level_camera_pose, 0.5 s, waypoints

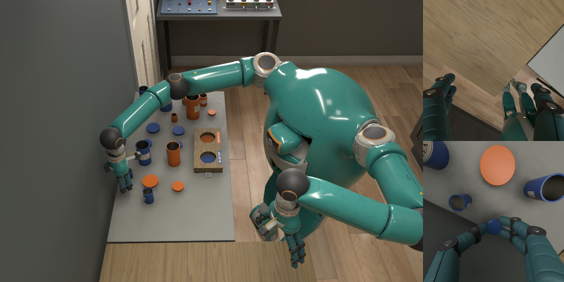R -303 1073 842, 0 100 1, 54 1 -84, 17, tips 0 -18 144, 12 17 146, -12 16 146. L 187 891 518, 0 100 0, -59 0 81, 126, tips 0 75 145, 12 -74 147, -12 -74 147. Base. Camera 1119, 1 71 70, 100 -1 0
R424768460500600501554501416017t500500500i500500500m500500500 L547723379500600500441500581126t500500500i500500500m500500500 B500500500

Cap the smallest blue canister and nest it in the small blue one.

R424761476501600501559500419002t500531483i500473487m500474488 L547723380
